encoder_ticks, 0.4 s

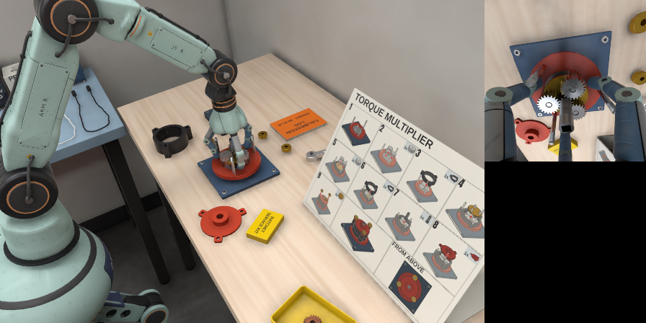R joints -1 18 107 -1 45 39, 445 7 56, 1 -1 -100, 79 -61 1, 79, tips 0 -48 146, 41 24 147, -41 24 146. Torso joints 228. Base. Camera 122 -908 791, 27 74 -62, 89 -44 -14
2034,2251,3271,2036,2554,2497,79,0,-48,146,41,24,147,-41,24,146,228,0,0,2048

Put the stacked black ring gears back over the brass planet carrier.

2034,2239,3267,2036,2570,2497,84,0,-50,146,43,25,147,-43,25,146,228,0,0,2048
